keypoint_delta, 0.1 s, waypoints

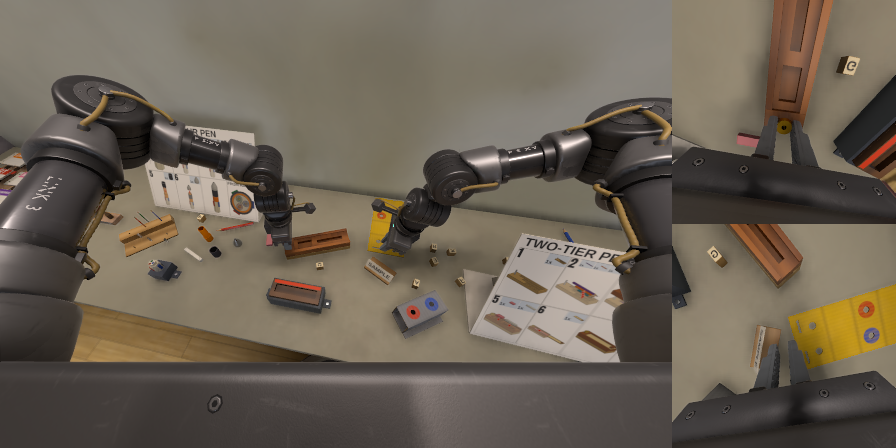R 143 561 337, -23 96 15, 28 -8 96, 14. L -149 598 366, 0 100 0, 12 0 -99, 19. Base. Head 0 54. Camera 658, 0 81 59, 100 0 0

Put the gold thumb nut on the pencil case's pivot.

R501499501498500501498500501 L500503500493500519509500481 B500500500 E500496
